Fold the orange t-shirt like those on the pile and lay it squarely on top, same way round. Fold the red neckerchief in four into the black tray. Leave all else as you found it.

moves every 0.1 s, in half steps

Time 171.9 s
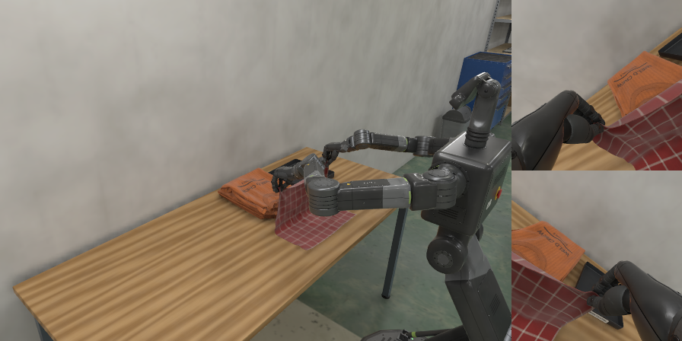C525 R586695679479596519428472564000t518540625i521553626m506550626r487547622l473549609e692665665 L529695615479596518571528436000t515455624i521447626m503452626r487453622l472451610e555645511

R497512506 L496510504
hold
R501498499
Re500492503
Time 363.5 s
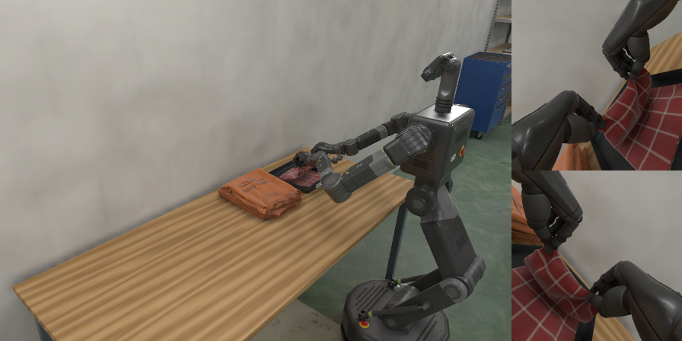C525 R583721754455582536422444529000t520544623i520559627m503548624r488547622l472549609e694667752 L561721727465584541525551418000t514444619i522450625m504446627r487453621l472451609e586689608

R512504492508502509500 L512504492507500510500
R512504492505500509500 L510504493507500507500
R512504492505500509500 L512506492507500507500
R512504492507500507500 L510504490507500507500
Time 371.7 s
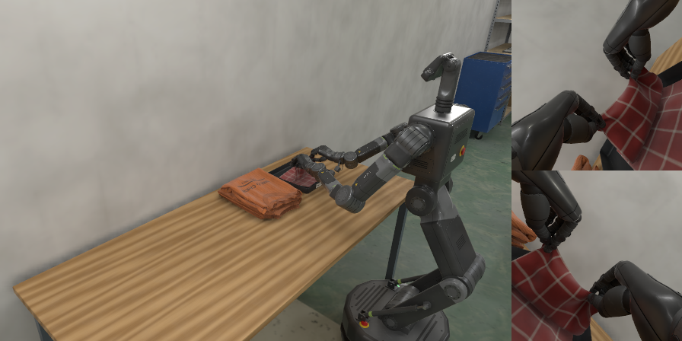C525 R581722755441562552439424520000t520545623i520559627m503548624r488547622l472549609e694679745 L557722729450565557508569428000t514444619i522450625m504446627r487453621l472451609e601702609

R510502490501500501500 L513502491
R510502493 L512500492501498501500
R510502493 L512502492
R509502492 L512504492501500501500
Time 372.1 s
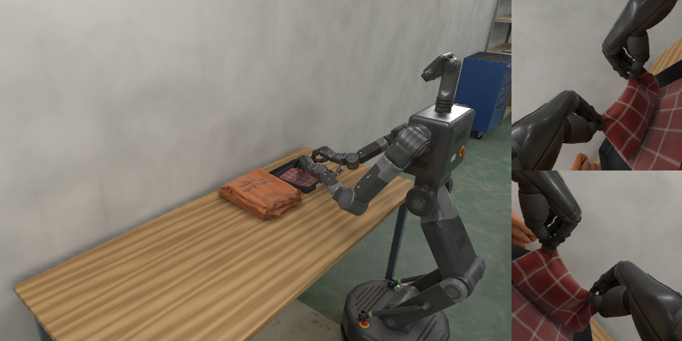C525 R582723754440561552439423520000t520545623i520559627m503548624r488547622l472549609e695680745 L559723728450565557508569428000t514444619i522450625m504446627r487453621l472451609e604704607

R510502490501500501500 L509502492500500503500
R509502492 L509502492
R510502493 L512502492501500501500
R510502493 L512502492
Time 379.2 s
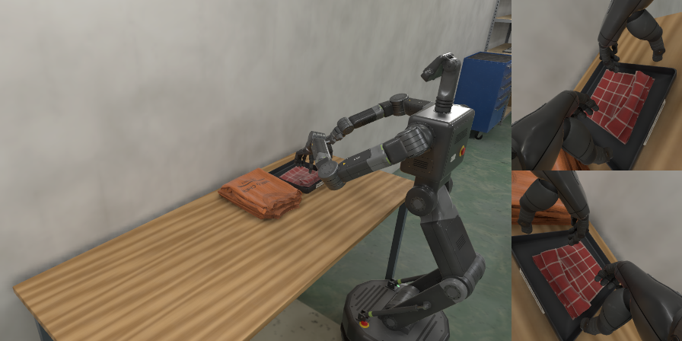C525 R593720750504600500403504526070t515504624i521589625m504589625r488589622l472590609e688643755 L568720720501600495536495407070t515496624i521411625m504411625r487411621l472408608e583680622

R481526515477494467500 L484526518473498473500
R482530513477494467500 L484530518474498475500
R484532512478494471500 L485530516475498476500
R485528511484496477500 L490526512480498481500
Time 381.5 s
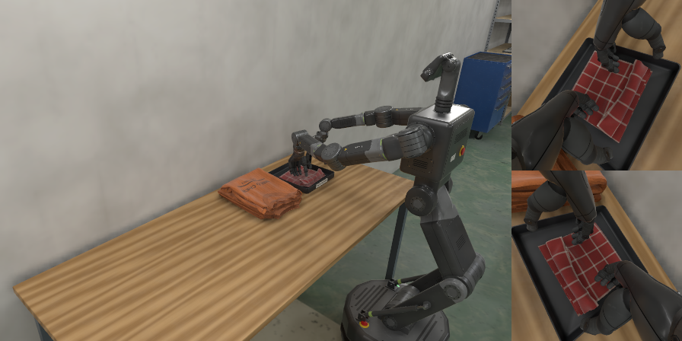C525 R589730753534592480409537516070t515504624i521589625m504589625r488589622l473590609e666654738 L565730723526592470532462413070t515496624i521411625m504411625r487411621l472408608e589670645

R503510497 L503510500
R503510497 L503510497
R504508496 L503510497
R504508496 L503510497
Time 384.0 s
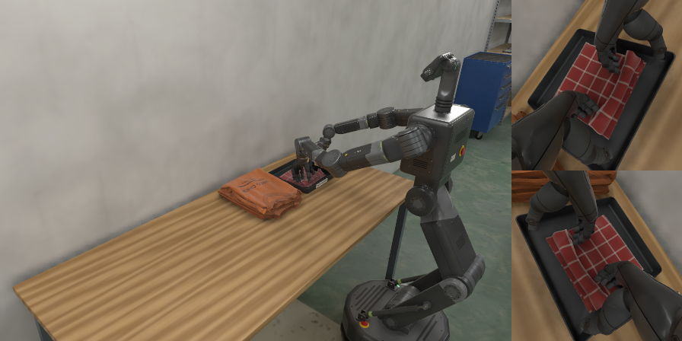C525 R593737749534592480409537516070t515504624i521589625m504589625r488589622l473590609e671657742 L569737720526592470532462413070t515496624i521411625m504411625r487411621l472408608e589677640

R512496492 L512498489
R512496489 L512496489
R510498490501500499500 L510498488
R510498490 L510498490
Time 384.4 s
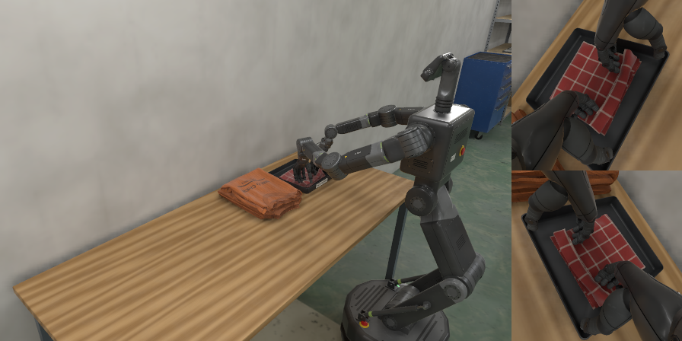C525 R595737748534592480409537516070t515504624i521589625m504589625r488589622l473590609e673655744 L571737718526592470532462413070t515496624i521411625m504411625r487411621l472408608e589678637

R510498488 L510498490
R512498489 L510498490
R513498491 L512496489
R512498492 L512498489
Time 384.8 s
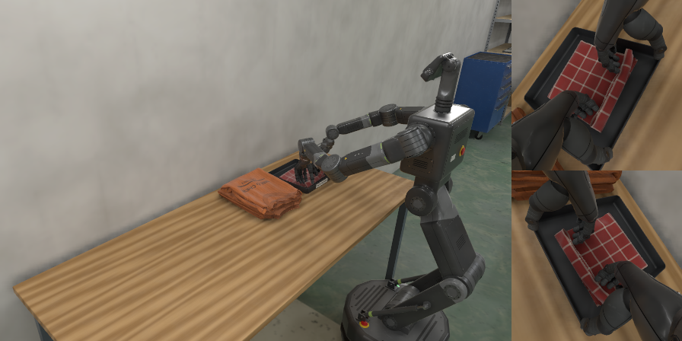C525 R597737746535592480409538516070t515504624i521589625m504589625r488589622l473590609e675654746 L573737716526592470532462413070t515496624i521411625m504411625r487411621l472408608e588680634

R510498490 L510498490
R509498492 L509498492
R507498493 L506498495
hold
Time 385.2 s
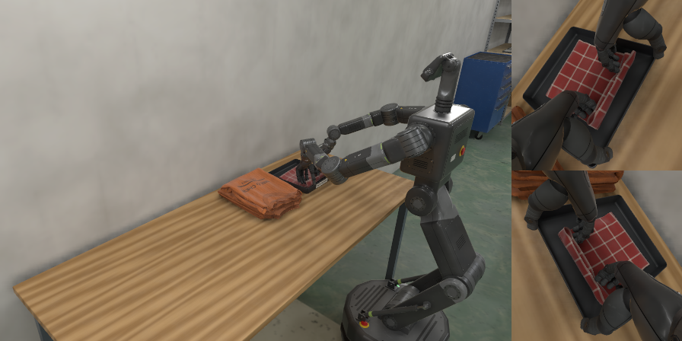C525 R599737744535592480409538516070t515504624i521589625m504589625r488589622l473590609e677654747 L574737715526592470532462413070t515496624i521411625m504411625r487411621l472408608e588681632

hold
hold
L501496499
R501496499
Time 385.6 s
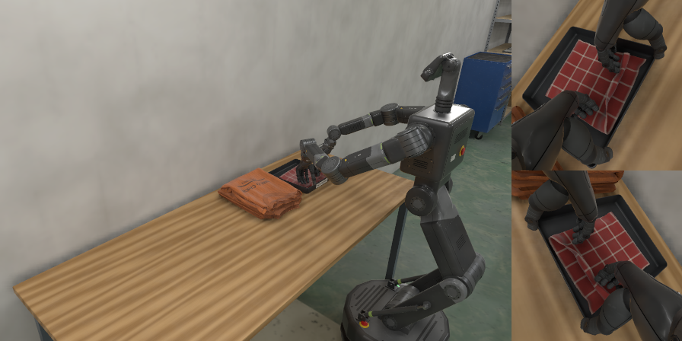C525 R599737744535592480409538516070t515504624i521589625m504589625r488589622l473590609e677654747 L574737715526592470532462413070t515496624i521411625m504411625r487411621l472408608e588681632

hold
hold
hold
hold
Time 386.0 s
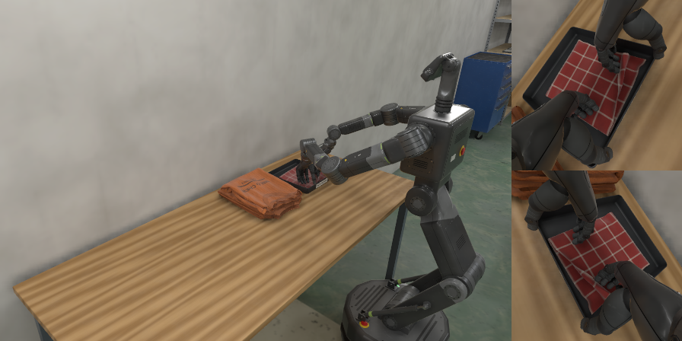C525 R599737744535592480409538516070t515504624i521589625m504589625r488589622l473590609e677654747 L574737715526592470532462413070t515496624i521411625m504411625r487411621l472408608e588681632

hold
R500498497
hold
hold
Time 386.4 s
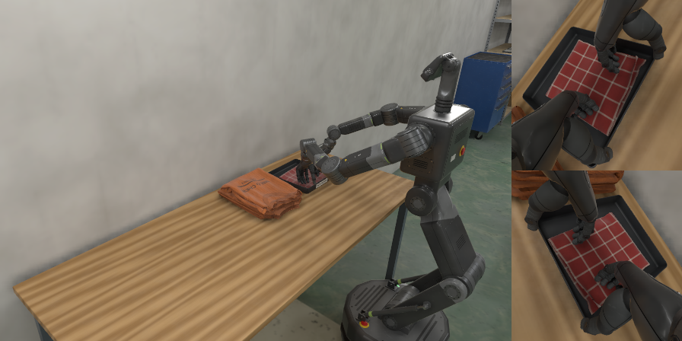C525 R598737744535592480409538516070t515504624i521589625m504589625r488589622l473590609e677654747 L574737715526592470532462413070t515496624i521411625m504411625r487411621l472408608e588681632

hold
R504498499 L500494497
R509498495 L500490497
R513498493 L500486497e493490498
R513496491 L500486497
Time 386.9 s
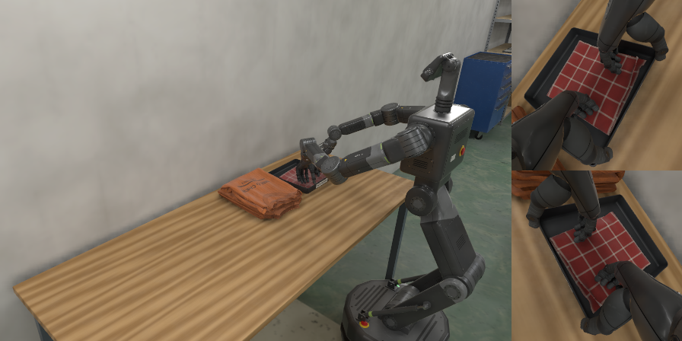C525 R600737744535592480409538516070t515504624i521589625m504589625r488589622l473590609e678654748 L574735715526592470532462413070t515496624i521411625m504411625r487411621l472408608e587680632

R512496492500500503500 L499486496
R512496492 L502486496
R513498493 L500484497
R510498493 L500484497
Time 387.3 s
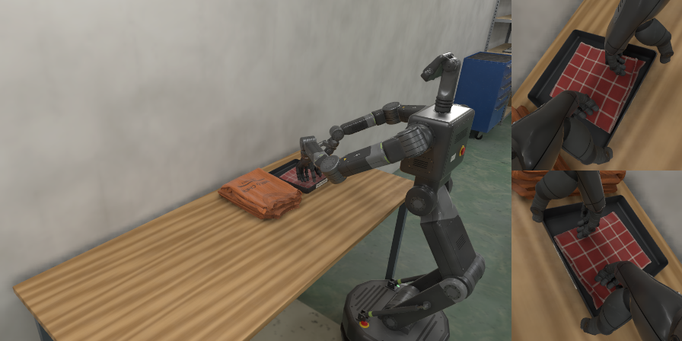C525 R602737742533592480408537516070t515504624i521589625m504589625r488589622l473590609e680653749 L574733714526592470532462413070t515496624i521411625m504411625r487411621l472408608e586679631

R509498495 L500486494
R506498495 L502488493
R506498495 L500488492
R507498496 L500486492
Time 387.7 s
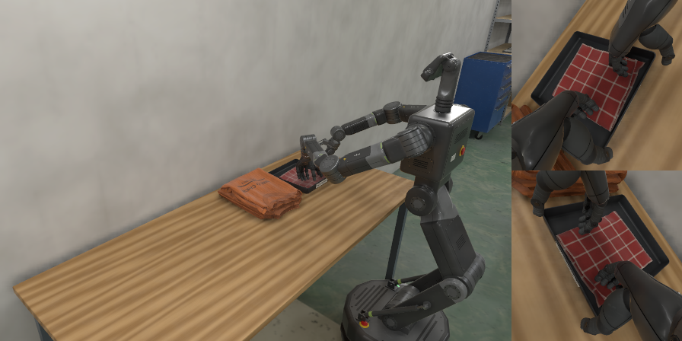C525 R603737741533592480408537516070t515504624i521589625m504589625r488589622l473590609e681653750 L574731713526592470532462413070t515496624i521411625m504411625r487411621l472408608e585679630

R507498496 L502486493
R507498496 L503486494
R506498495 L503488494
R506498495 L502486493
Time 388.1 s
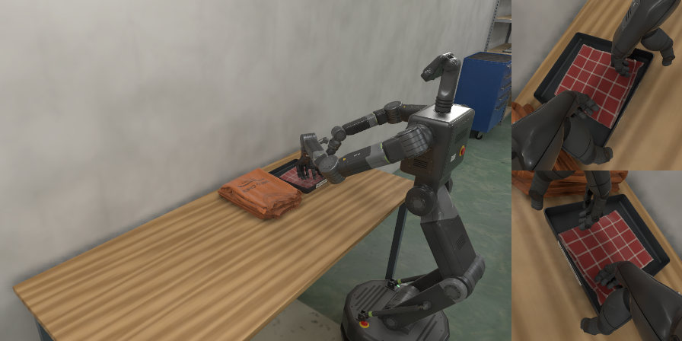C525 R604737741533592480408537516070t515504624i521589625m504589625r488589622l472590609e682652751 L574728712526592470532462413070t515496624i521411625m504411625r487411621l472408608e585679629

R506498495 L502486493
R507498496 L500486492
R507498496 L500488492
R507498496 L502488493
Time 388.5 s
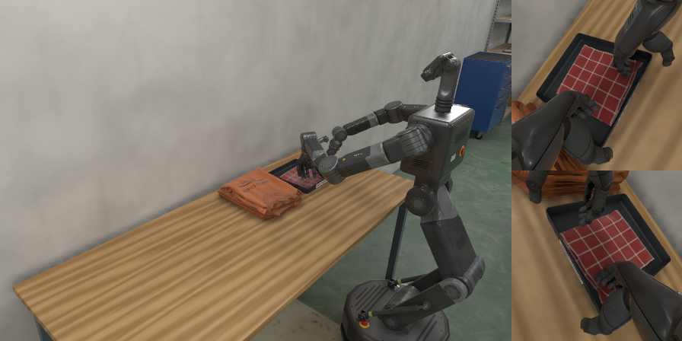C525 R605737740534592480408537516070t515504624i521589625m504589625r488589622l473590609e683652751 L574726711526592470532462413070t515496624i521411625m504411625r487411621l472408608e584678628

hold
hold
hold
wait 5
R501500499
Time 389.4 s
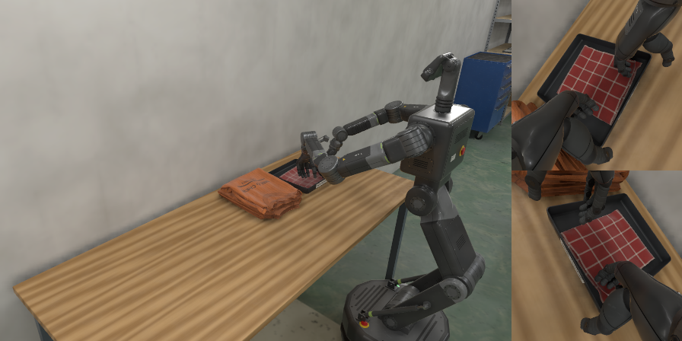C525 R605737740534592480408537516070t515504624i521589625m504589625r488589622l473590609e683652751 L574725711526592470532462413070t515496624i521411625m504411625r487411621l472408608e584678627

hold
R501502499
hold
R501502499
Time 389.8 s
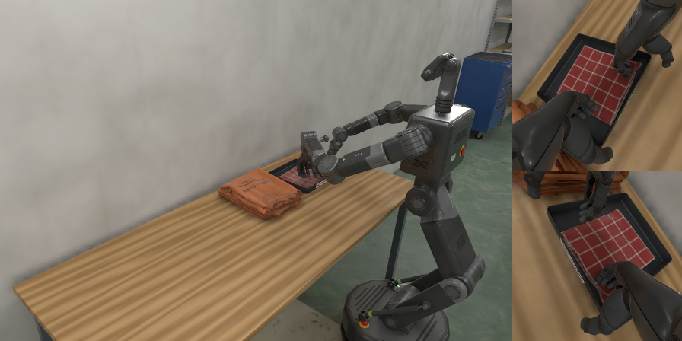C525 R605738740534592480408537516070t515504624i521589625m504589625r488589622l473590609e683653751 L574725711526592470532462413070t515496624i521411625m504411625r487411621l472408608e584678627

hold
R501502499
Rr500501499
L500498500
Rm500501500
Rr499502500
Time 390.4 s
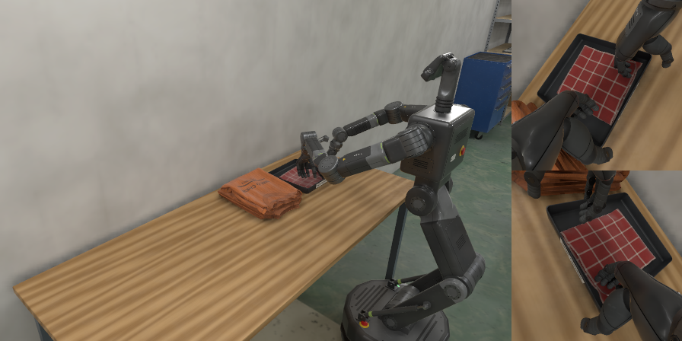C525 R605738740533592480408537516070t515504624i521589625m504589625r488589621l473590609e683653751 L574726711526592470532462413070t515496624i521411625m504411625r487411621l472408608e584678628

hold
hold
R501492499m500502500
R501482499
R504464502r500502501
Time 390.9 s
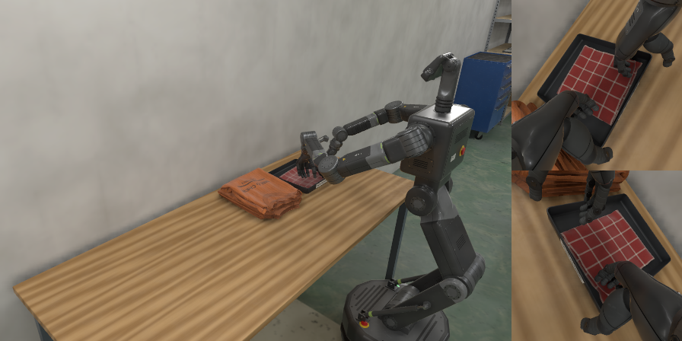C525 R605736740533592480408537516071t515504624i521589625m504590625r487591621l473590609e683652751 L574726711526592470532462413070t515496624i521411625m504411625r487411621l472408608e584678628

R508448506m500500501r500500501
R511440509m500499500
R511438509r500498500
R510452505
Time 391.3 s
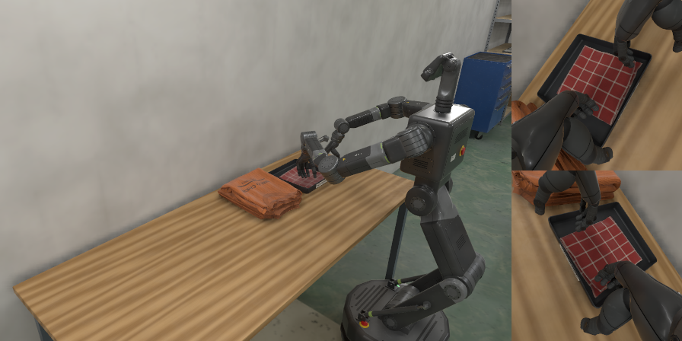C525 R607725742533592480408536516070t515504624i521589625m504589625r487590622l473590609e687647754 L574725711526592470532462413070t515496624i521411625m504411625r487411621l472408608e584678628

R506474503
L501498499
hold
hold
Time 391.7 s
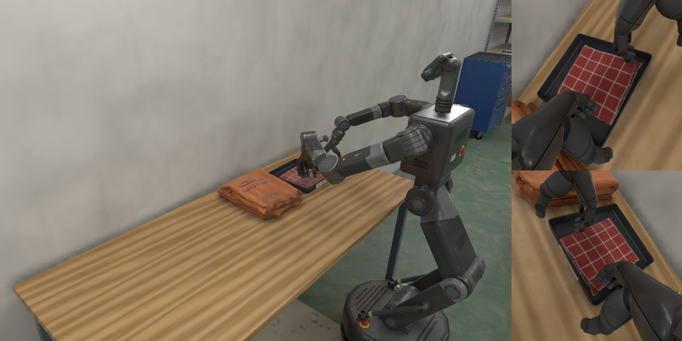C525 R607723742533592480408537516070t515504624i521589625m504589625r487590622l473590609e688645755 L574726711526592470532462413070t515496624i521411625m504411625r487411621l472408608e584678628

R509484492503502503500t500497500i500503500m500503500r500503500l500504499 L507482493504498504500t500503500i500498500m500498500r500497500l500498499
R516470488505506509500t500492500i500508500m500509500r500509500l500508497e524470514 L513466485508494509500t500508500i500492500m500492500r500492500l500494497
R528454483511510515500t500488500i500509501m500512500r500511500l500510495 L521450473515492513500t500512500i500488500m500488500r500488500l500492496
R539450477515514519500r500509500 L527442461518490516500l500493497
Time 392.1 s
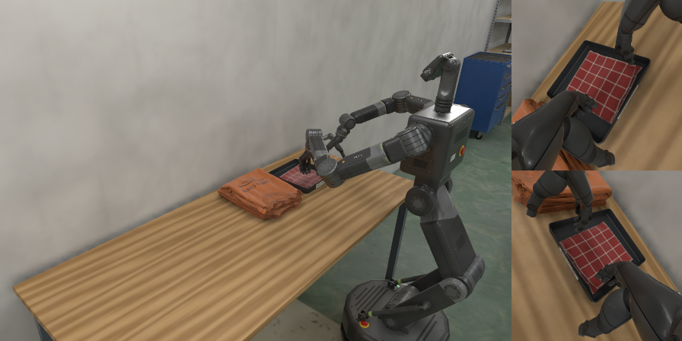C525 R611717740526595484407529522090t515494624i521599626m504599625r487599622l472599605e693640758 L576719708521595478538471412090t515505624i521400625m504401625r487401622l473405607e582679622

R548450475516516523500i500505500 L532442452520490519500l499494497
R553456475516516523500 L532450446520488519500l499495497
R560460480516516523500 L532458438520488519500
R566466483515516522500 L530462429520488519500
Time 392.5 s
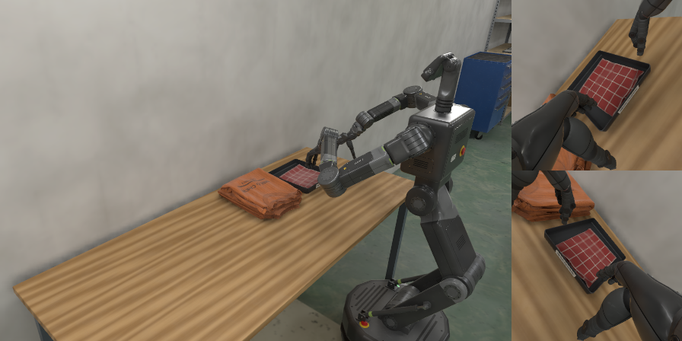C525 R621709736508599493407510535095t515492624i521602625m504602625r487602622l472601604e707634762 L582709697508599493548490413095t515508624i521398625m504398625r487398621l473402606e580681606

R568472486515516522500 L527468420520490519500
R570478487515514522500 L526476419519490518500
R561484490512512516500 L523484430515492513500e505494420
R547490495508508512500 L516492447510494510500
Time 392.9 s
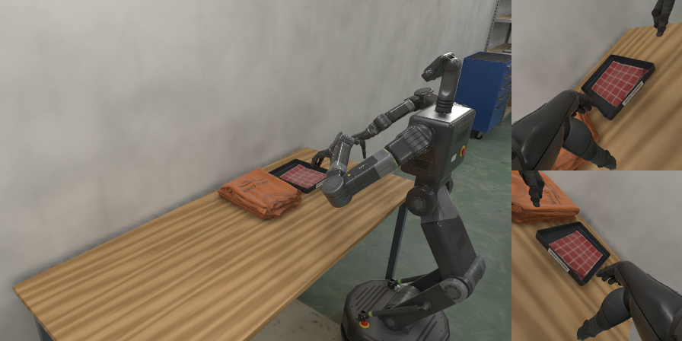C525 R633705734494600502410494544095t515492624i521602625m504602625r487602622l472601604e722637763 L587705683496600506554507416095t515508624i521398625m504398625r487398621l473402606e581682588

R523496498505504506500 L507496472
R508500500 L502500490501498501500
L500498500
hold
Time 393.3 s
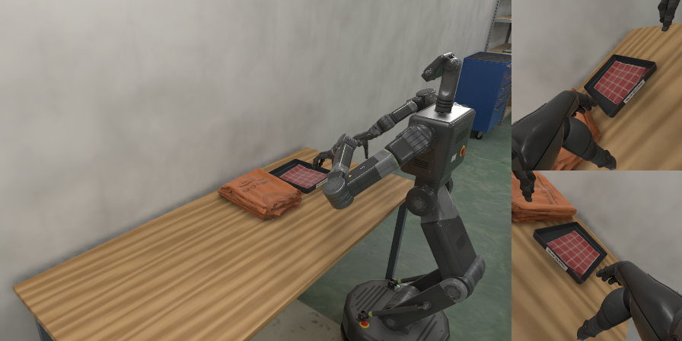C525 R635705735493600504411491545095t515492624i521602625m504602625r487602622l472601604e725638763 L587705681495600508555509417095t515508624i521398625m504398625r487398621l473402606e582681584

hold
hold
B499500500
B492500500
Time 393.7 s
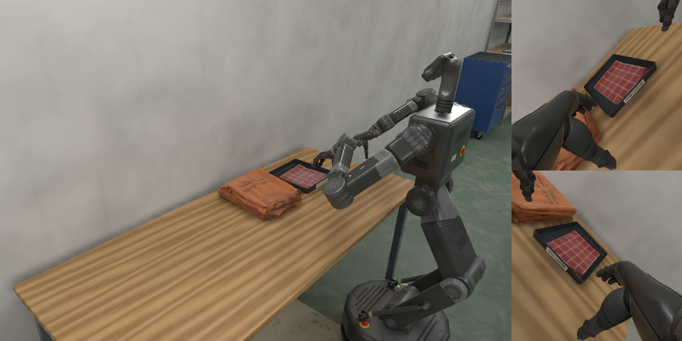C525 R635705735493600504411492545095t515492624i521602625m504602625r487602622l472601604e725638763 L587705681495600507555509417095t515508624i521398625m504398625r487398621l473402606e582681584

B480500500
B466500500
B454500500
B446500499
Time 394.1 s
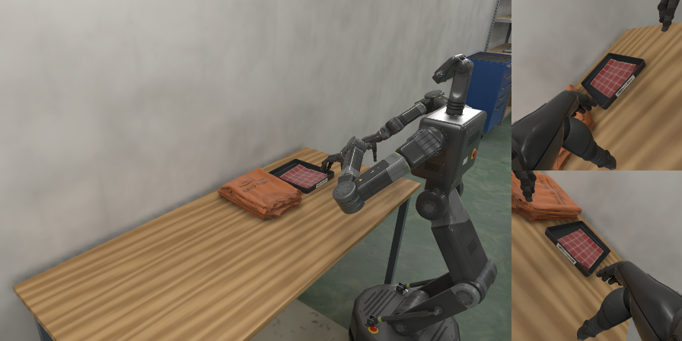C525 R647705724493600504411492545095t515492624i521602625m504602625r487602622l472601604e735638755 L598705670495600507555509417095t515508624i521398625m504398625r487398621l473402606e591681575

B442500499
B443500500
B448500500
B456500500
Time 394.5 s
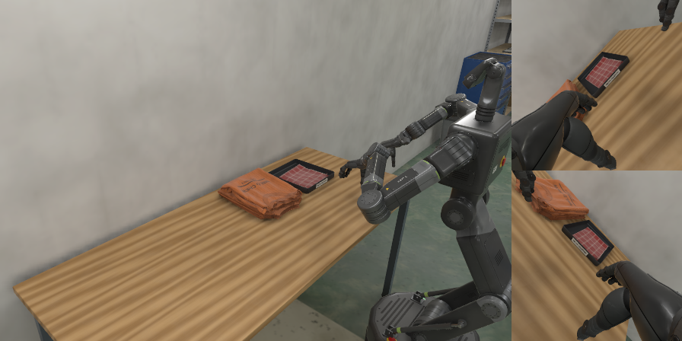C525 R664704708492600504411491545095t515492624i521602625m504602625r487602622l472601604e752638739 L616704654494600508555509417095t515508624i521398625m504398625r487398621l473402606e608681559

B468500500
B483500500
hold
hold
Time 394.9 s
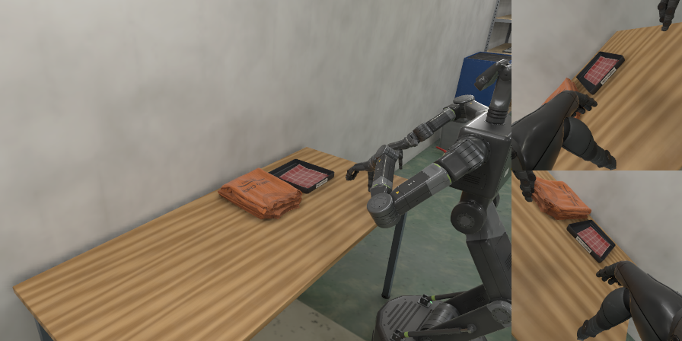C525 R669705704492600504411491545095t515492624i521602625m504602625r487602622l472601604e759638733 L621704650494600508555509417095t515508624i521398625m504398625r487398621l473402606e615681554

hold
hold
hold
hold
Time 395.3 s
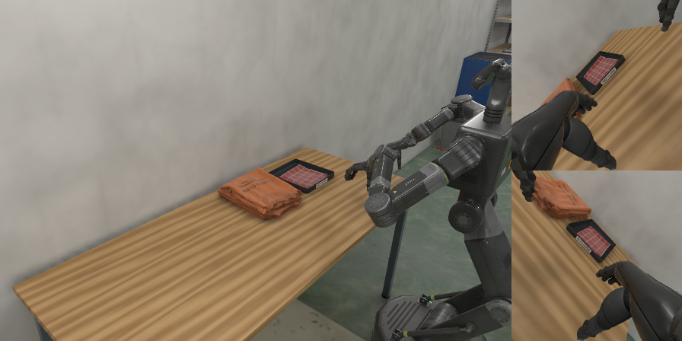C525 R669705704493600504411492545095t515492624i521602625m504602625r487602622l472601604e759638733 L620705651495600508555509417095t515508624i521398625m504398625r487398621l473402606e615681554

hold
hold
hold
hold
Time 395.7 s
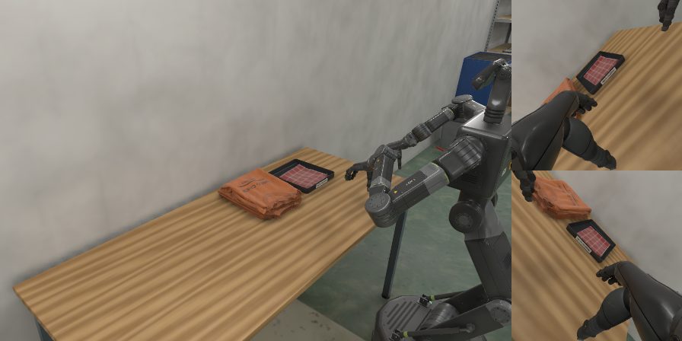C525 R669705704493600504411492545095t515492624i521602625m504602625r487602622l472601604e759638733 L620705651495600507555509417095t515508624i521398625m504398625r487398621l473402606e615681553

hold
hold
hold
hold
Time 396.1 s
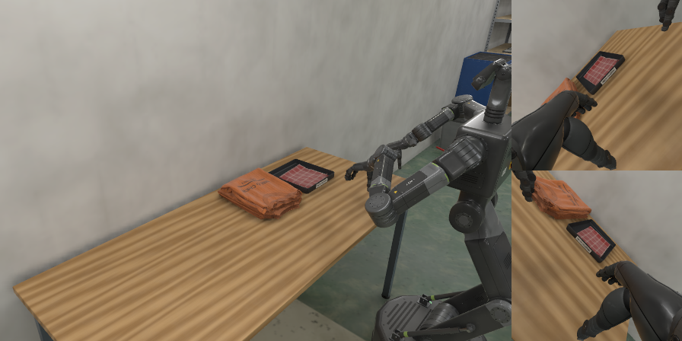C525 R669705704493600504411492545095t515492624i521602625m504602625r487602622l472601604e759638733 L620705651495600507555509417095t515508624i521398625m504398625r487398621l473402606e615681553

hold
hold
hold
hold
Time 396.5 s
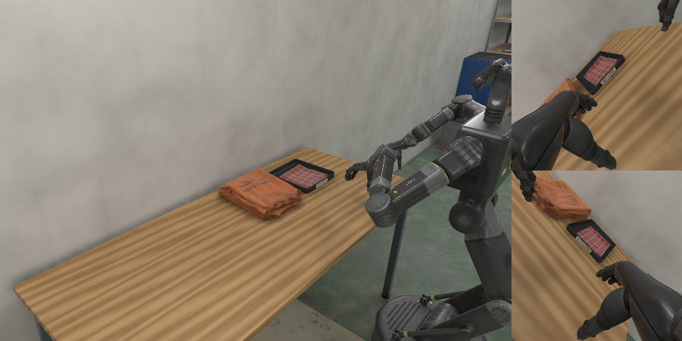C525 R669705704493600504411492545095t515492624i521602625m504602625r487602622l472601604e759638733 L620705651495600507555509417095t515508624i521398625m504398625r487398621l473402606e615681554

done
